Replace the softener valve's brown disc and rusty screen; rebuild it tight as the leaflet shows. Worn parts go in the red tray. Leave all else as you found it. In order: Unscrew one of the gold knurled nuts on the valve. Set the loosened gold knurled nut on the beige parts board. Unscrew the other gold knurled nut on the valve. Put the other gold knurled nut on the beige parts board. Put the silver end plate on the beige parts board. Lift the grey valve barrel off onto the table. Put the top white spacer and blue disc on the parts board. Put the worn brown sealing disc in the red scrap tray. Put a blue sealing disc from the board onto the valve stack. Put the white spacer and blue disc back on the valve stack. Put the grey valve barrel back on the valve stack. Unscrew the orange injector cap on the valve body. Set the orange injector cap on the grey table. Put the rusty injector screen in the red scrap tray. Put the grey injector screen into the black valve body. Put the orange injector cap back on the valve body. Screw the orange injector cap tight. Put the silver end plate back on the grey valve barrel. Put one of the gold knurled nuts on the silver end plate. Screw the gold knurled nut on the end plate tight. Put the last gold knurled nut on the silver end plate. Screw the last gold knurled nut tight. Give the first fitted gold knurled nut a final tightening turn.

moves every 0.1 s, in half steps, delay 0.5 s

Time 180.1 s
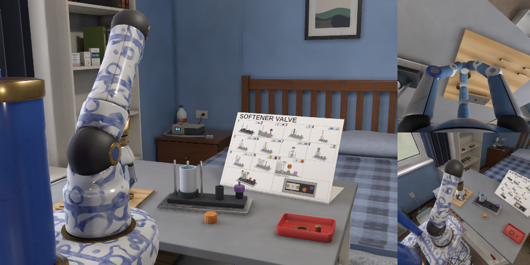C510 R444601573500600501409500542011t500489646i512507646m487507646e463482515

R620456519
R620462519
R616472517
R608500516
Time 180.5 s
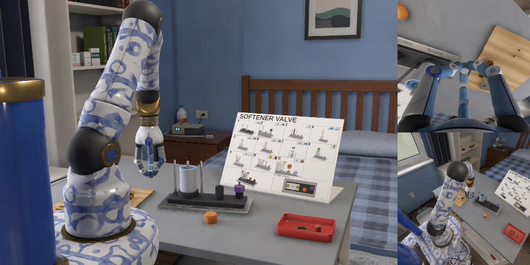C510 R468588576500600501409500542011t500489646i512507646m487507646e472480508

R599532515
R582558515
R563574510
R538574506
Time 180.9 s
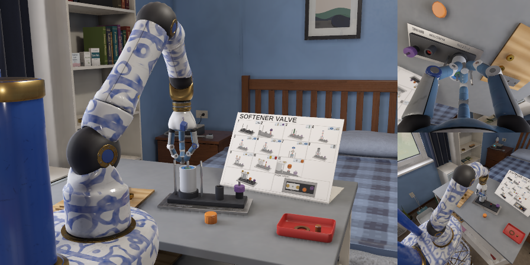C510 R493578580500600500409500542011t500489646i512507646m487507646e481484507

R515564503
R503548500
R499532498
R500514500
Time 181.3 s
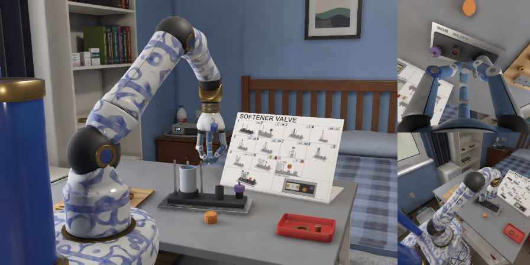C510 R513586583500600500409500542011t500489646i512507646m487507646e491494513

hold
hold
hold
hold
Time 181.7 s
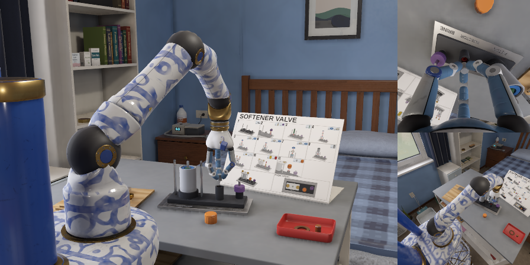C510 R517598584500600500409500542011t500489646i512507646m487507646e493498515

R499502498
R499504498
R500506500
R500508500
R500508500
R500508500
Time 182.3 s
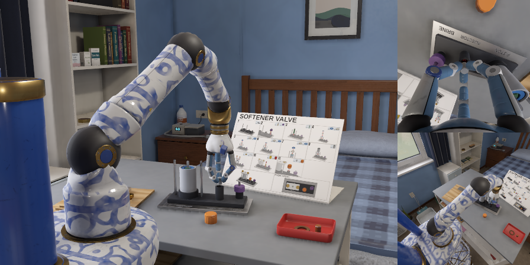C510 R517600584500600500409500543011t500489646i512507646m487507646e494499515

R500508500
R500508500
R500508500
R500508500
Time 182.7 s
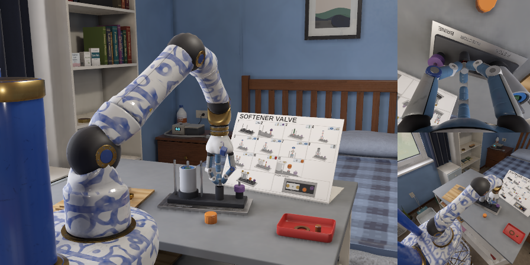C510 R517601584500600500409500543011t500489646i512507646m487507646e494499516

R500500500
hold
hold
hold
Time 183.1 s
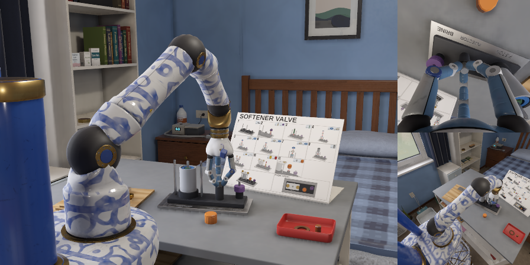C510 R517603584500600500410500543011t500489646i512507646m487507646e494500516

hold
hold
Rt500507497
R500500500500498500500t500503499i495497498m505497498
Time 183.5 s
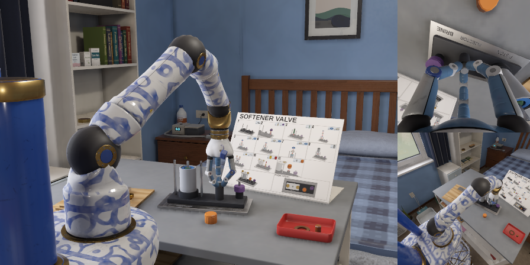C510 R517603584500600500409500543011t500488646i512507646m487507646e494500516

Rt500499500i500500501m500500501
R500500500500498500500i501501500m499501500
Rt500499500i501501500m499501500
Rt500498499i502501499m498501499
R499498498t500497500i503502500m497502500
R499484498500502500500t500490500i509506500m492505500
R500466500t500485500i513508500m488507500
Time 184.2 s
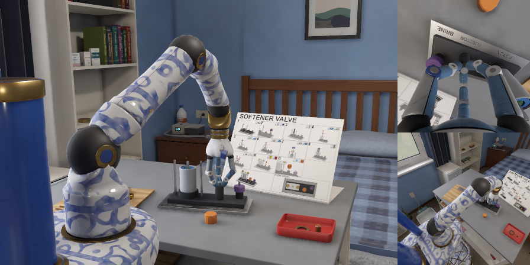C510 R517603584500600500409500541013t500487647i513507647m486507647e494500516

R500450500t500482500i515509500m485509500
R498442494t500485500i513507500m488507500
R493448470500490500500
R486466443500478500500i504502500m497502500
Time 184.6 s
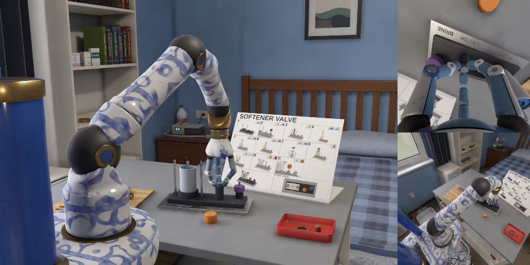C510 R516603584500600500409500541018t500484646i515508646m484509646e494500516

R480496417500462500500
R475528405498446501500
R478560416498432501500
R483580435498426501500
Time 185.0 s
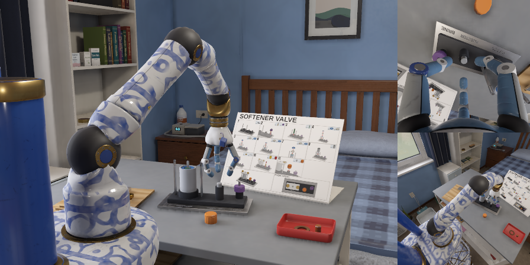C510 R516591581501600501408500539056t500464647i531518646m468518647e491493511

R486582453498432501500
R489568466500444500500
R493548478500460500500
R497530487500476500500
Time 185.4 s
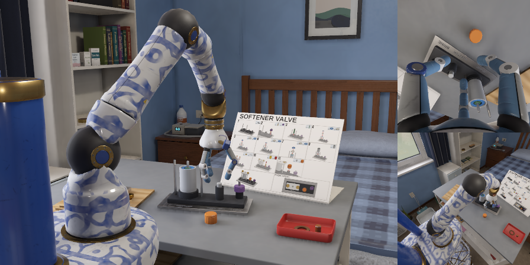C510 R511596563501600501400501503059t500463647i532518646m468519647e491486500

R498514494500490500500
hold
hold
hold
